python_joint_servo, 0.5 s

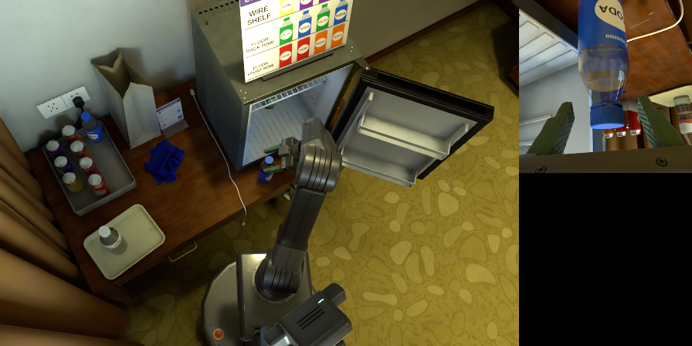R joints 16 32 96 50 72 -125, 459 11 922, 7 73 -67, -100 10 -1, 65. Torso joints 399. Base. Camera -166 204 2343, 38 -10 -92, -6 -99 9
arm.servo_j([0.279, 0.553, 1.671, 0.869, 1.259, -2.187])
arm.gripper.move(0.065)
torso.move(0.399)
base.move(0.000, 0.000, 0.000)

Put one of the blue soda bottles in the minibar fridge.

arm.servo_j([0.497, 0.736, 1.922, 1.512, 1.169, -2.618])
